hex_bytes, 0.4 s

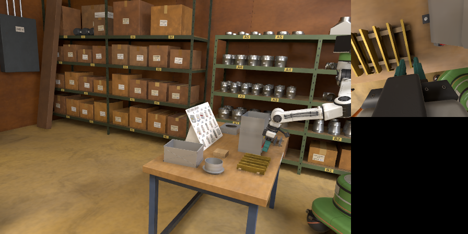R 578 521 1489, -18 98 9, 47 0 88, 23. Base. Camera 604, 1 22 97, 100 -4 0

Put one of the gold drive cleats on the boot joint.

7F77FF87F7FF81B7D8C05800800800
